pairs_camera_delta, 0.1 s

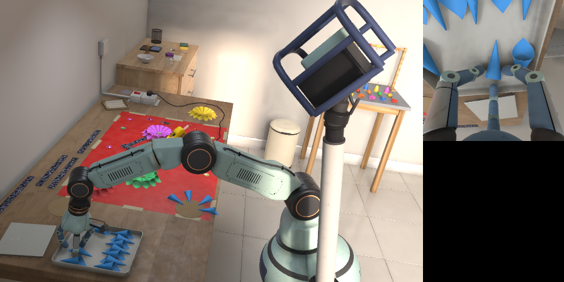R -435 336 1323, -23 86 46, -66 21 -72, 38, tips 0 -27 147, 23 13 146, -24 14 147. Base. Camera 1722, 13 -88 -45

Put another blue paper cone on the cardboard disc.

position x=-1 y=+0 z=+0 rotation rx=-0.1 ry=+0.4 rz=+0.2 grip=-1 index index_x=+0 index_y=+0 index_z=+0 middle middle_x=+0 middle_y=+0 middle_z=+0
